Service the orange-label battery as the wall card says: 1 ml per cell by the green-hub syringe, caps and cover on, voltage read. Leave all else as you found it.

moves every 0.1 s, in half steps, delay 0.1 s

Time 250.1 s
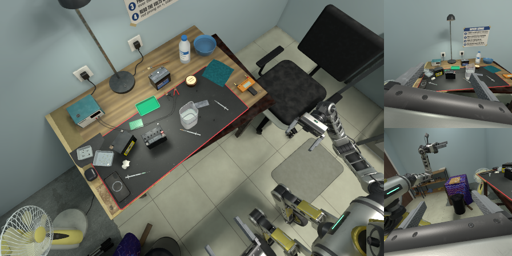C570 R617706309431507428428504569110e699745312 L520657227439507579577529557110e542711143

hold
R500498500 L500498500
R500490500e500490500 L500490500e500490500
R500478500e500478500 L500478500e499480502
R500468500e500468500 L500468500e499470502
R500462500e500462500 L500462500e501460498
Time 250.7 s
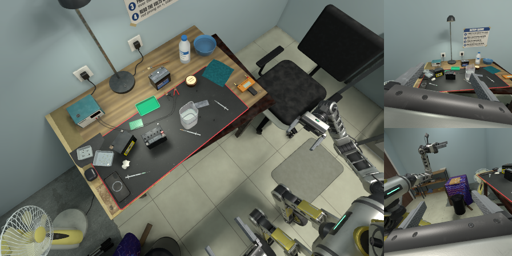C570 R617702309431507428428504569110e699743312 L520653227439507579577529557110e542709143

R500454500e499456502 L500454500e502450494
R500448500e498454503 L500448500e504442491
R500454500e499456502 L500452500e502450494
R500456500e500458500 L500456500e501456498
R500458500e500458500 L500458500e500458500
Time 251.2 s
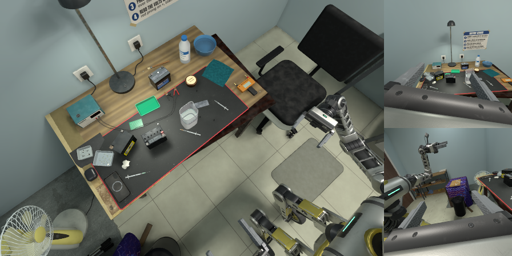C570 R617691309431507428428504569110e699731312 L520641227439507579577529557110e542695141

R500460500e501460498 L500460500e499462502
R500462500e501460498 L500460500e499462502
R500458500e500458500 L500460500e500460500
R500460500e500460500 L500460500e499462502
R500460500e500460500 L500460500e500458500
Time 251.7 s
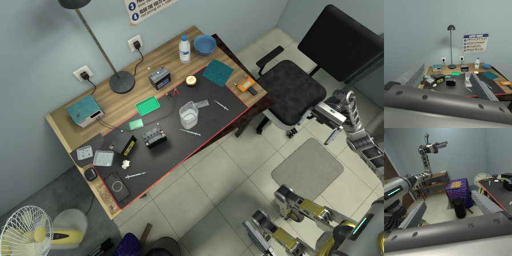C570 R617678309431507428428504569110e699719312 L520629227439507579577529557110e542684141

R500462500e500460500 L500460500e499460502
R500460500e500460500 L500460500e500460500
R500462500e500460500 L500462500e499462502
R500460500e500460500 L500462500e499462502
R500460500e500460500 L500462500e499462502
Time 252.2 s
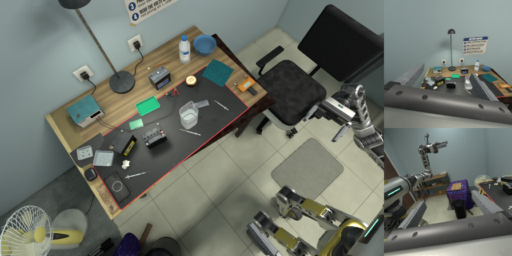C570 R617667309431507428428504569110e699709312 L520618227439507579577529557110e542673142

R500460500e500460500 L500460500e501458498
R500460500e500460500 L500458500e501458498
R500460500e500460500 L500460500e499460502
R500460500e500460500 L500460500e499462502
R500462500e500460500 L500462500e499462502
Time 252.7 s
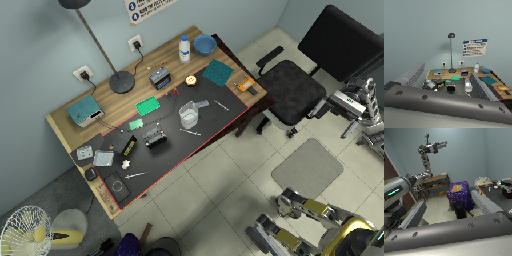C570 R617656309431507428428504569110e699698312 L520607227439507579577529557110e542662141

R500466500e502464497 L500466500e498470506
R500476500e503468495 L502476501e497482512
R500486500e502482497 L500486500e497492508
Le500498500
hold
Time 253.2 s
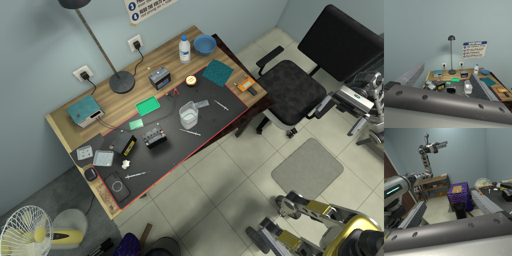C570 R617650309431507428428504569110e699689312 L520601227439507579577529557110e542655143

hold
hold
B502500504
B505500512
L499500502 B509500523
R497500501 B513500533
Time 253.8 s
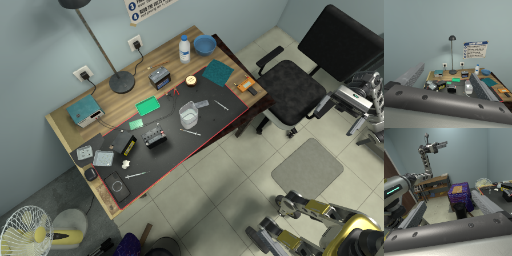C570 R615650309432507427427504568110e697689313 L519600225437507578576529558110e542655142

L498500499 B518501543
B521501551
B524501559
R498500499 B527502566
L501500498 B529502571
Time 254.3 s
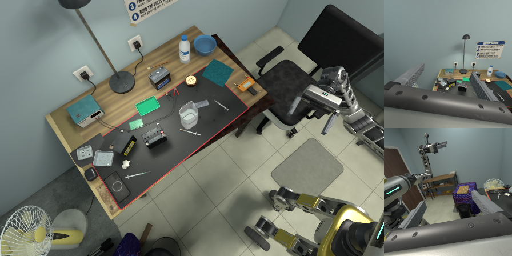C570 R591650307446507416416504554110e671689325 L511600209425507566565529570110e548655131

B531502575
B532502578
B532503579
B532503579
L499500497 B531502578
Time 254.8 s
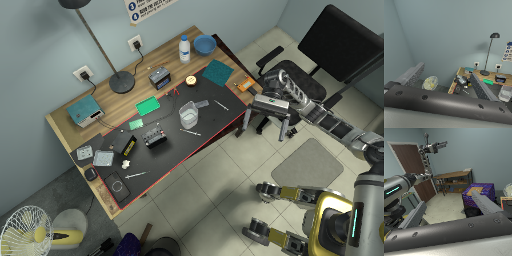C570 R552650296472507404404504528110e624689336 L504600178410507542542529586110e561656114

B530502575
B529502570
B527502565
B524501559
B520501551
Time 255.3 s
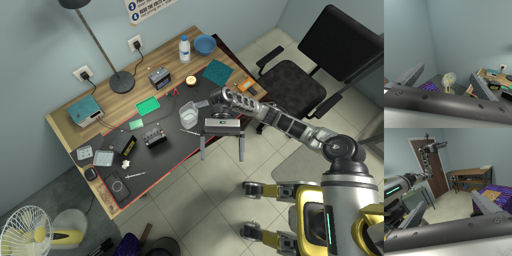C570 R522650276497507400400504503110e578689333 L505601150402507518519529594110e578656102

L502498501 B517501542
R502498501 B513500533
L499500502 B509500523
B505500512
R503500502 L501498503 B505500504
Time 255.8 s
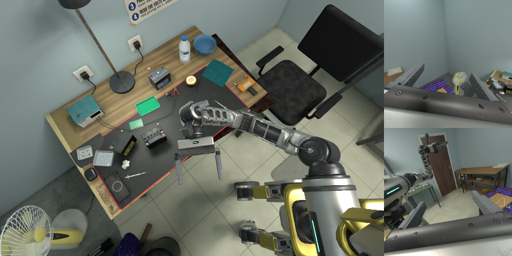C570 R505650259514507401401504486110e554689326 L509601132400507501503529596110e588655098

B515500500
B530500499
B544500499
B550500500
R497500501 B548500500
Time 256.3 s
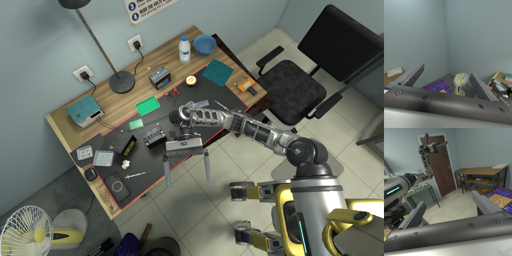C570 R493650258514507401401504486110e542689325 L498600132400507500502529596110e577655097

B538500500
B522500500
B507500498
B503500490
B507500478
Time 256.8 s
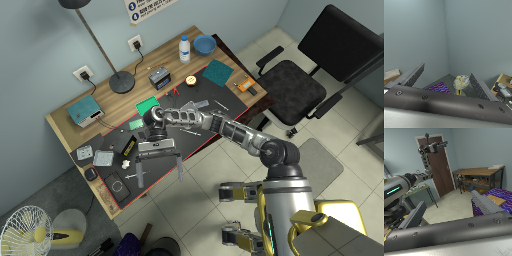C570 R475650258515507401401504485110e525689324 L480601131400508500502529596110e560655096

B513499466
L492502502 B518499456
R501500503 L498500503 B523499446
B526499438
R499502502 B529498431
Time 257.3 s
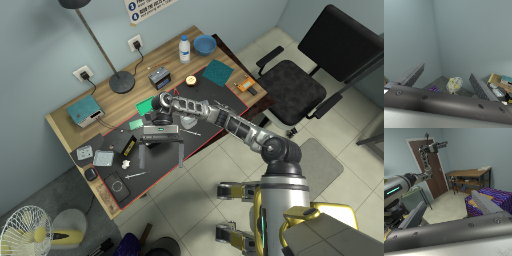C570 R474649272501507400400504500110e531689332 L461600146401507514516529594110e535655101

B530498426
B531498424
B532498423
R500500500 B531498424
B530498427
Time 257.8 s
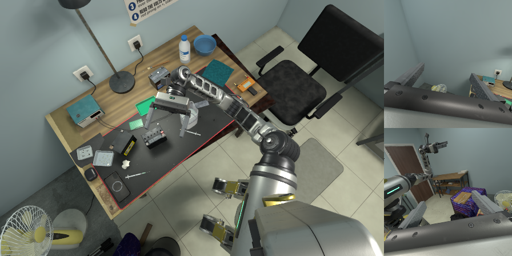C570 R475650302473507404404504527110e546689343 L427600184409507541541529586110e486654120

L502498501 B528498432
B525498439
B521499447
B517499457
R499498497 L502500497 B513500468
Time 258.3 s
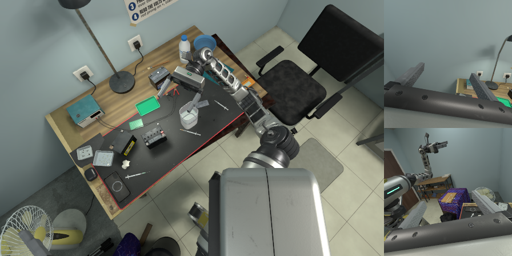C570 R482650327450507413413504550110e562689349 L407600225422507562561529574110e449654147

L502500497 B509500479
L501500496
R499500497
hold
hold
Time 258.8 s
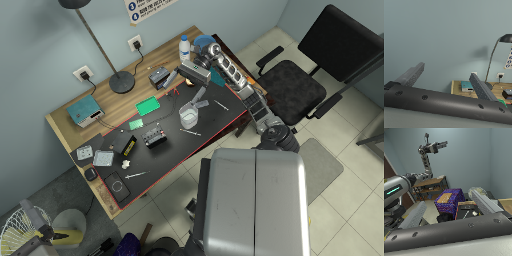C570 R485650333445507417417504556110e566689350 L403600236426507567566529569110e439655157

hold
L500500500
hold
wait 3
L496506502498500499500
L486518507493502496500
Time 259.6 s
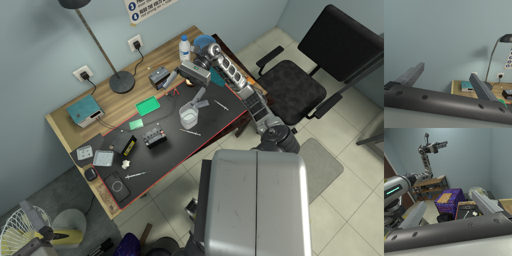C570 R485650333445507417417504556110e566689350 L404600236426507567566529569110e440655157

L474532514487506494500e493512510
L468546519484508492500e490514518
L460562526479510488500e488516521
L456576533475514488500e488520521
L456592540470520487500e487522527
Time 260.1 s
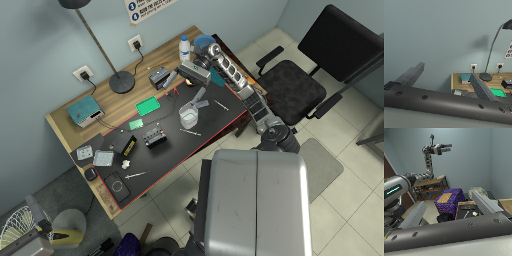C570 R485650333445507417417504556110e566689350 L396611240431521569572533562110e438658160

L459608550466526486500e485524529
L465622556464530485500e485524533
L473636561463534487500e485524536
L485646565463542487500
L500654568463548487500
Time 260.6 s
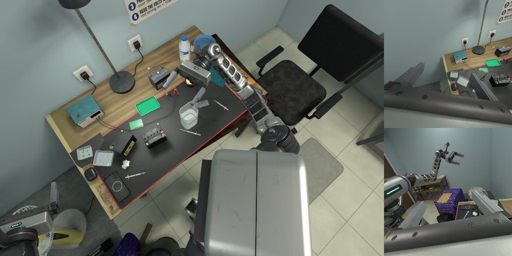C570 R485650333445507417417504556110e566689350 L386641254454552572588537530110e434664168

L515660568463552490500e486526549
L527660564465554491500e488520547
L540658556470558491500e489520553
L550654548472560491500e490518554
L556646538474560492500e492516555
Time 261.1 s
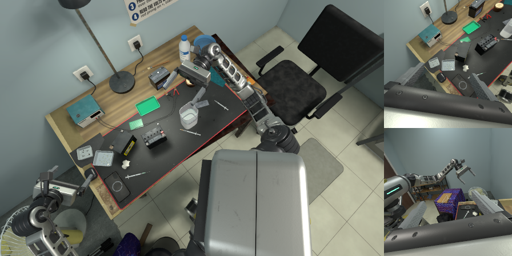C570 R485650333445507417417504556110e566689350 L391685271496577563592527472110e430671182

L559634528477558494500e494514552
L561624517482558495500e495510550
L556612506483554496500e498510547
L550600500486550495500e499506545
L545584494488546497500e498504542
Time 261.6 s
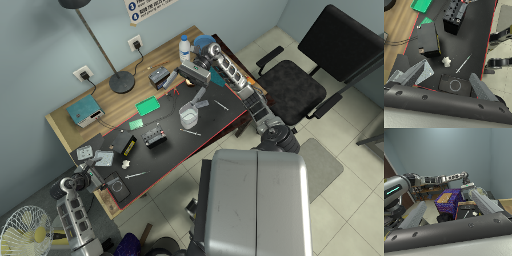C570 R485650333445507417417504556110e566689350 L406721278530587538564511424110e428675196

L537570489491542496500e500502536
L529560486492536497500e500502532
L521548487494528498500e501500527
L515536488496522499500e500500522
L511526491496516499500e502500516
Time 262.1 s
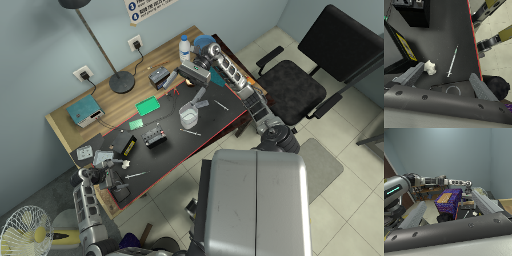C570 R485650333445507417417504556110e566689350 L416739275544588517532502405110e428675206

L507516493498510499500e500500507
L502506497500506500500e499500504
hold
hold
hold
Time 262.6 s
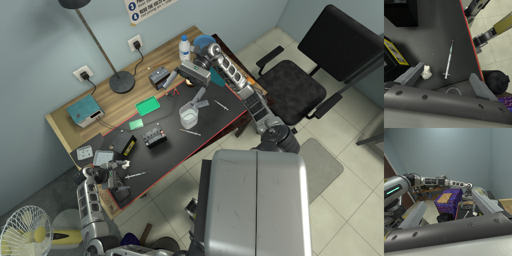C570 R485650333445507417417504556110e566689350 L417743274545588511523500403110e428675208

L502504501500500500494
L503508499
L504516501500498500494
L506522499
L506526499498498499494
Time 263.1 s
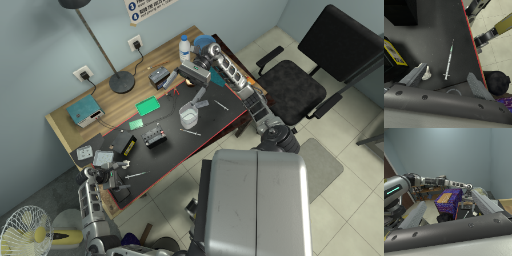C570 R485650333445507417417504556110e566689350 L418746274545588512524500403098e429676208

L506528499
L507528500500500500494
L507526500
L506524502500498500494
L504520501
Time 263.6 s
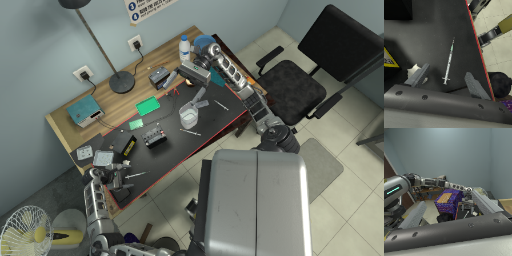C570 R485650333445507417417504556110e566689350 L420753274546588511525500403080e430679210

L503514499500500500494
L500508500
L500504500500500500494
hold
L500504500502500501494
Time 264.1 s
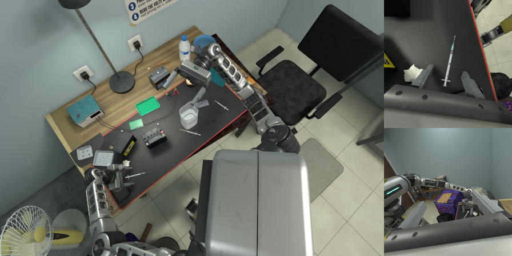C570 R485650333445507417417504556110e566689350 L420755274546588512525500403068e431681211

hold
L501504503500500500494
hold
L501504503502500501494
hold
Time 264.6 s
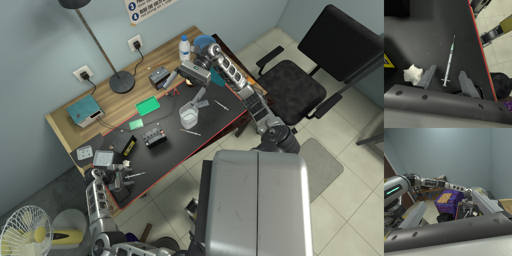C570 R485650333445507417417504556110e566689350 L420755274546588512525500403051e431681211

L501504503500500500494
hold
L501504503500500500494
hold
L502504501500500500494
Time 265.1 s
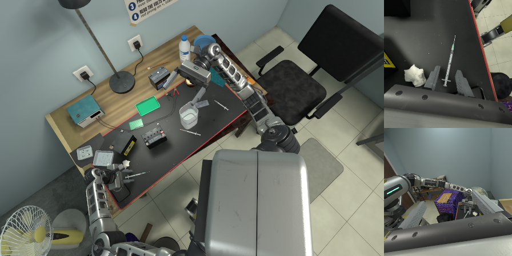C570 R485650333445507417417504556110e566689350 L420755274546588511525499403038e431681211

hold
L502504501500500500494
hold
L503504499500500500494
hold
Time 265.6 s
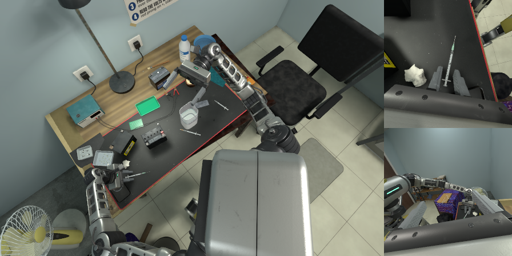C570 R485650333445507417417504556110e566689350 L420755274545588511525500403021e431681211

L503504499500500500494
hold
L502504501501500498494
hold
L502504501500500500497
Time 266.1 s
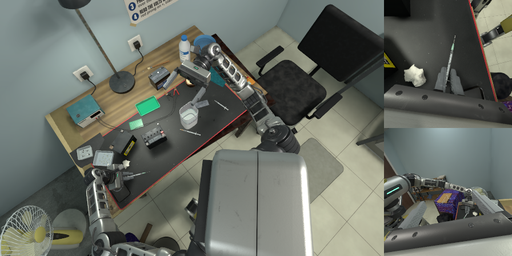C570 R485650333445507417417504556110e566689350 L420755274545588512525500403010e431681211

hold
L501504503500500500497
hold
hold
L502504501502500501504
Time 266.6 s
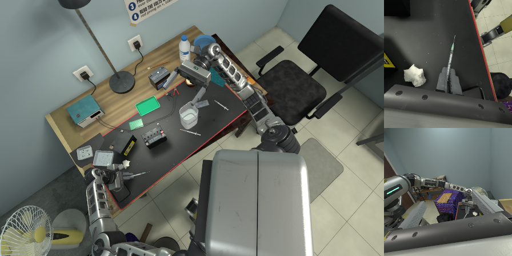C570 R485650333445507417417504556110e566689350 L420755274546588511525499403005e431681211

hold
hold
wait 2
R498500503 L502492501
R498500506501502498500 L503476502502502501500
R496500509502502497500 L504450501505506503500
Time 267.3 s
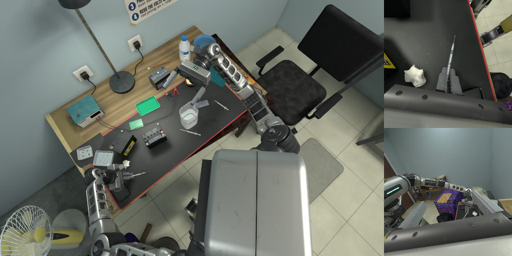C570 R485650334445507417417504556110e566689350 L421754274545588512525500403006e431680210

R497500512502502497500 L509430501510512507500
R496502517504504498500 L516420501514516512500
R494502520505504496500 L521416502516520516500
R492502526506506494500 L522414503518524517500
R490502529507506493497 L524414504520526516500
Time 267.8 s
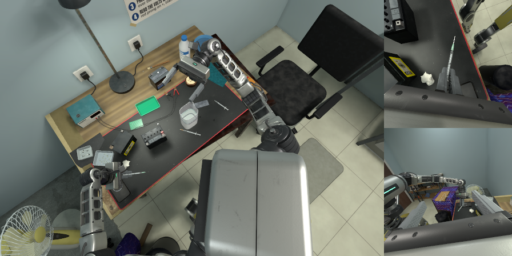C570 R483650338442512419419505558110e565686352 L424734274537591516510513401006e427673199

R490502532506508492500 L525414505520526516500
R491500535507508493500 L525414505519524518500
R491502538508508491483 L527414503519524518500
R494504537508508491466 L527414503522526517500
R500502536508510491500 L525414505522526517500
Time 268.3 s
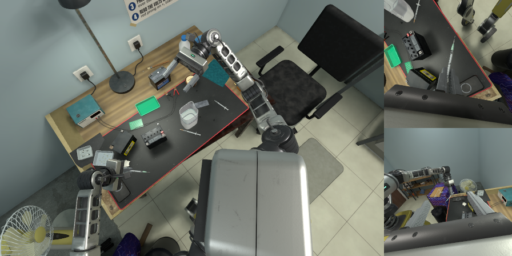C570 R481650347438522424424506564076e564680355 L431710276526593527483531406006e426665190

R503502536508510491484 L525414505519526518500
R507502536508508491500 L525414505519526518500
R511504534508508491483 L528418509520524516500
R516504530509508490500 L533428515522524517500
R520504531509510490483 L538442526521526519500
